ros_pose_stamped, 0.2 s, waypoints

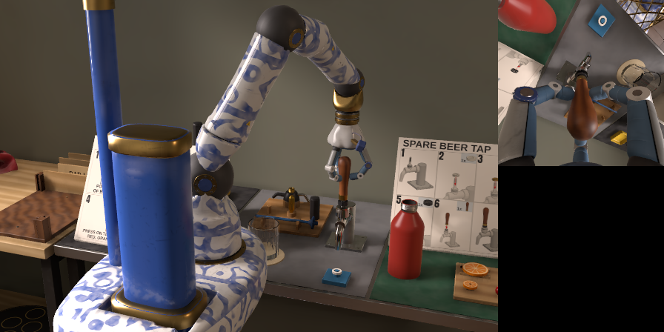R 414 -214 214, 0 0 -100, -10 99 0, 25, tips 0 -20 132, 18 11 133, -17 9 132. Base. Camera -1066 -548 786, 87 35 -34, 37 -93 -1
pose: {position: {x: 0.4137, y: -0.2138, z: 0.2142}, orientation: {x: 0.052, y: -0.999, z: -0.001, w: 0.001}}
gripper: {position: 0.0246}
thumb: {thumb_x: 0.0000, thumb_y: -0.0196, thumb_z: 0.1321}
index: {index_x: 0.0184, index_y: 0.0114, index_z: 0.1326}
middle: {middle_x: -0.0175, middle_y: 0.0091, middle_z: 0.1324}
base: {forward: 0.0000, left: 0.0000, turn_left: 0.000}

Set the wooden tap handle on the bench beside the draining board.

pose: {position: {x: 0.4132, y: -0.2143, z: 0.2150}, orientation: {x: 0.245, y: -0.969, z: -0.001, w: 0.001}}
gripper: {position: 0.0088}
thumb: {thumb_x: 0.0000, thumb_y: -0.0160, thumb_z: 0.1304}
index: {index_x: 0.0109, index_y: 0.0063, index_z: 0.1280}
middle: {middle_x: -0.0099, middle_y: 0.0061, middle_z: 0.1278}
base: {forward: 0.0000, left: 0.0001, turn_left: 0.000}
